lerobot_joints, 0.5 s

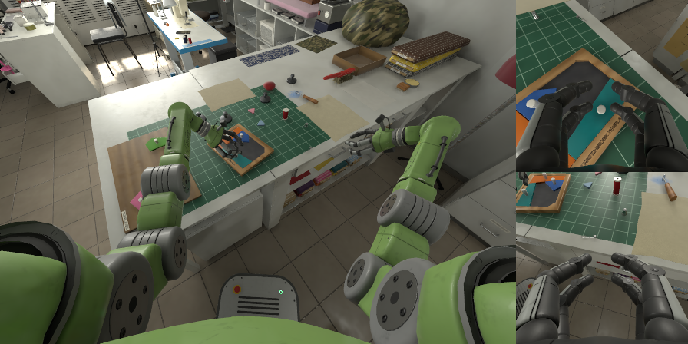R joints 34 20 66 15 83 -113 49, 643 -356 121, 46 55 -69, 77 -64 0, 27, tips 18 -22 146, 18 22 147, -18 22 147, -18 -22 146. L joints 11 31 45 17 91 -125 37, 635 120 68, -1 -74 -67, -100 3 -1, 27, tips 18 21 146, 18 -22 147, -18 -22 146, -18 22 146. Torso joints 678. Base. Camera 108 3 663, 57 3 -82, 5 -100 0
{"right_j1.pos": 33.7, "right_j2.pos": 19.6, "right_j3.pos": 66.0, "right_j4.pos": 14.9, "right_j5.pos": 83.1, "right_j6.pos": -113.3, "right_j7.pos": 48.8, "right_grip.pos": 22, "right_thumb_x.pos": 18.4, "right_thumb_y.pos": -21.8, "right_thumb_z.pos": 146.2, "right_index_x.pos": 18.4, "right_index_y.pos": 21.5, "right_index_z.pos": 146.7, "right_middle_x.pos": -18.4, "right_middle_y.pos": 21.9, "right_middle_z.pos": 146.9, "right_ring_x.pos": -18.4, "right_ring_y.pos": -21.9, "right_ring_z.pos": 146.4, "left_j1.pos": 11.0, "left_j2.pos": 31.0, "left_j3.pos": 44.9, "left_j4.pos": 16.6, "left_j5.pos": 91.2, "left_j6.pos": -125.1, "left_j7.pos": 36.5, "left_grip.pos": 22, "left_thumb_x.pos": 18.4, "left_thumb_y.pos": 21.2, "left_thumb_z.pos": 146.1, "left_index_x.pos": 18.4, "left_index_y.pos": -22.0, "left_index_z.pos": 146.8, "left_middle_x.pos": -18.4, "left_middle_y.pos": -21.9, "left_middle_z.pos": 146.5, "left_ring_x.pos": -18.4, "left_ring_y.pos": 21.8, "left_ring_z.pos": 146.3, "t1.pos": 677.6, "forward.pos": 0.0, "left.pos": 0.0, "turn_left.pos": 0.0}

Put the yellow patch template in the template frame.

{"right_j1.pos": 33.8, "right_j2.pos": 19.9, "right_j3.pos": 65.8, "right_j4.pos": 14.7, "right_j5.pos": 83.1, "right_j6.pos": -113.4, "right_j7.pos": 48.8, "right_grip.pos": 22, "right_thumb_x.pos": 18.4, "right_thumb_y.pos": -21.9, "right_thumb_z.pos": 146.1, "right_index_x.pos": 18.4, "right_index_y.pos": 21.3, "right_index_z.pos": 145.9, "right_middle_x.pos": -18.4, "right_middle_y.pos": 21.8, "right_middle_z.pos": 147.0, "right_ring_x.pos": -18.4, "right_ring_y.pos": -22.0, "right_ring_z.pos": 146.3, "left_j1.pos": 4.8, "left_j2.pos": 14.4, "left_j3.pos": 66.7, "left_j4.pos": 22.8, "left_j5.pos": 87.3, "left_j6.pos": -120.7, "left_j7.pos": 52.7, "left_grip.pos": 22, "left_thumb_x.pos": 18.4, "left_thumb_y.pos": 21.1, "left_thumb_z.pos": 146.2, "left_index_x.pos": 18.4, "left_index_y.pos": -22.5, "left_index_z.pos": 147.0, "left_middle_x.pos": -18.4, "left_middle_y.pos": -21.3, "left_middle_z.pos": 146.7, "left_ring_x.pos": -18.4, "left_ring_y.pos": 22.6, "left_ring_z.pos": 146.6, "t1.pos": 677.6, "forward.pos": 0.2, "left.pos": -0.1, "turn_left.pos": 0.0}
